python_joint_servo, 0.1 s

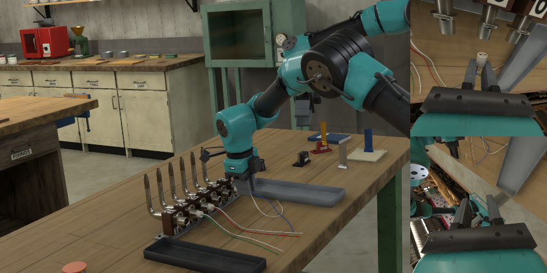R joints -2 41 69 28 86 159, 662 -175 1066, -26 72 -65, 22 -61 -76, 32. L joints -19 56 74 -12 53 29, 734 24 918, 1 -18 -98, 4 -98 18, 15. Camera -69 1236 1443, 59 -77 -25, -81 -58 -9
right.servo_j([-0.042, 0.719, 1.209, 0.484, 1.494, 2.783])
right.gripper.move(0.032)
left.servo_j([-0.336, 0.972, 1.292, -0.207, 0.931, 0.503])
left.gripper.move(0.015)

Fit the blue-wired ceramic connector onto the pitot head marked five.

left.servo_j([-0.332, 0.982, 1.279, -0.206, 0.935, 0.490])
left.gripper.move(0.000)
